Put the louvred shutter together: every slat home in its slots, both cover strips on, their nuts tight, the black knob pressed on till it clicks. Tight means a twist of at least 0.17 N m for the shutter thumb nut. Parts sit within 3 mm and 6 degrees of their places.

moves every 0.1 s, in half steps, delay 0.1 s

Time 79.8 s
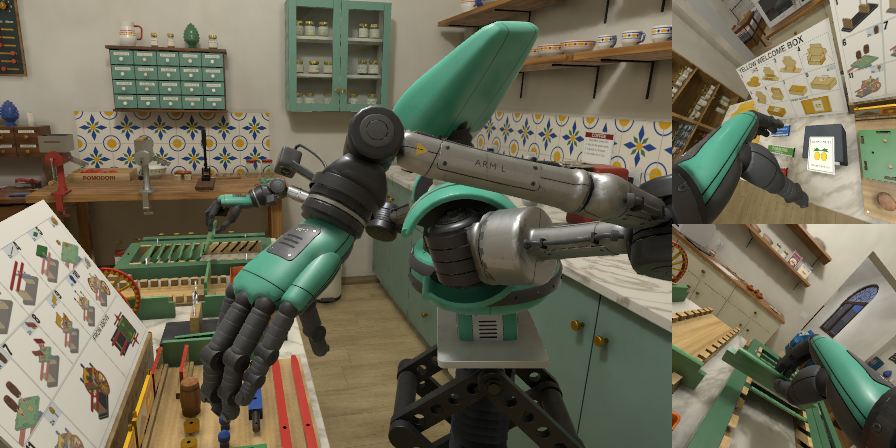C515 R407594595446584492418445482003t516539624i524556625m507556625r490543556l478542551e532585587 L480557347500600500573500569096t515512623i521394624m504394625r487393622l472396602e582528365

R503540565498500522500
R500544531500500512500
R499530506
R500512500
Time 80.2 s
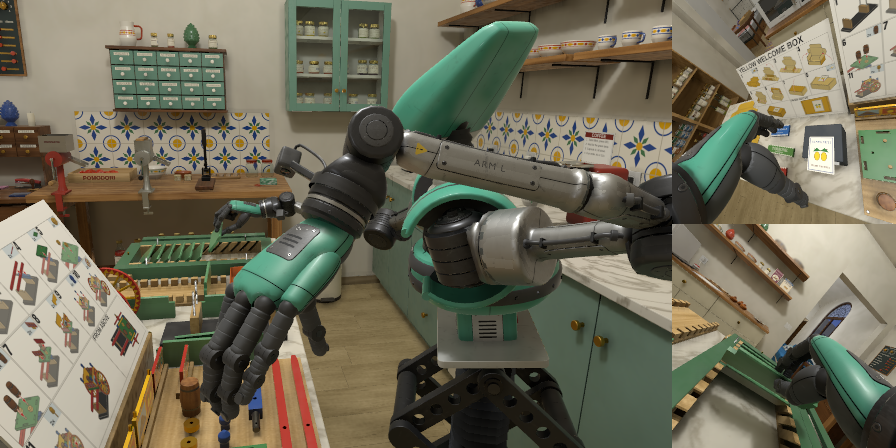C515 R408601609433574490428432483003t516539624i524556625m507556625r490543556l478542551e530589583 L480557347500600500573500569096t515512623i521394624m504394625r487393622l472396602e582528365

hold
hold
hold
R498506499499500502500
R496512500500500504500
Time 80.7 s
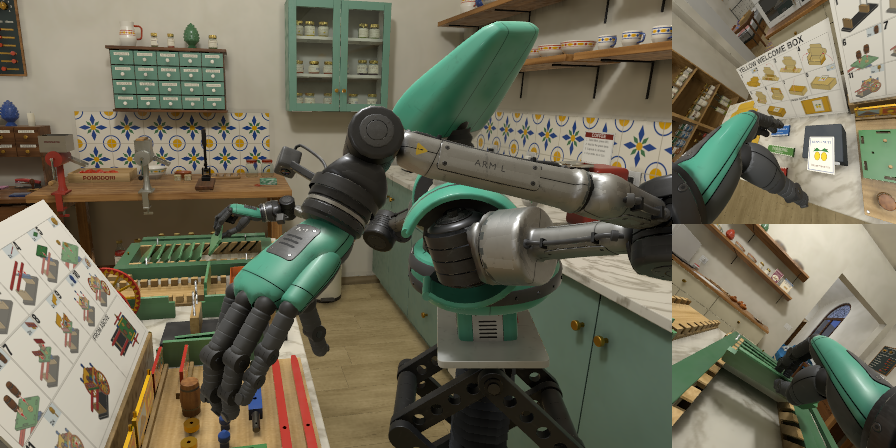C515 R408602609433573490428432483003t516539624i524556625m507556625r490543556l478542551e530590582 L480557347500600500573500569096t515512623i521394624m504394625r487393622l472396602e582528365

R497514498502498504500
R498512499505498503500
R501510498
R501512498503502502500
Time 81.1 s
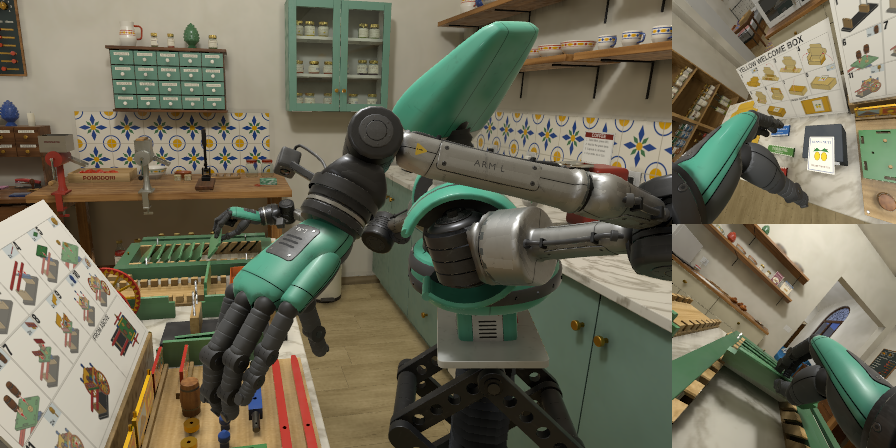C515 R407605609431572490430431482003t516539624i524556625m507556625r490543556l478542551e529591581 L480557347500600500573500569096t515512623i521394624m504394625r487393622l472396602e582528365

R500510496504504500500
R497508493504504500500
R498504492502504501500
R500502488
